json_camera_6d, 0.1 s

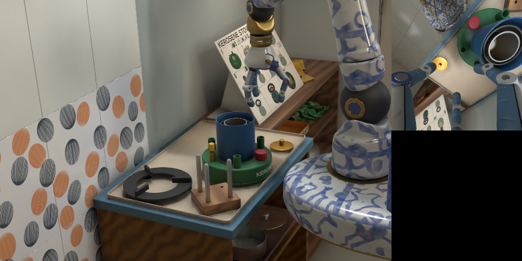R 182 -92 1793, 6 92 39, -97 -4 24, 78, tips 0 -51 147, 39 22 147, -39 22 147. Base. Camera 1610, -6 -92 -39
{"arm": {"position": [0.182, -0.092, 1.793], "rotation": [-0.240, 0.392, -0.888, -0.969, -0.045, 0.242], "gripper": 0.078, "thumb": [0.000, -0.051, 0.147], "index": [0.039, 0.022, 0.147], "middle": [-0.039, 0.022, 0.147]}, "base": [0.000, 0.000, 0.000]}

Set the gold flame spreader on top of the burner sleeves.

{"arm": {"position": [0.215, -0.101, 1.825], "rotation": [-0.240, 0.399, -0.885, -0.969, -0.042, 0.244], "gripper": 0.058, "thumb": [0.000, -0.041, 0.147], "index": [0.028, 0.016, 0.147], "middle": [-0.028, 0.016, 0.147]}, "base": [0.000, 0.000, 0.000]}
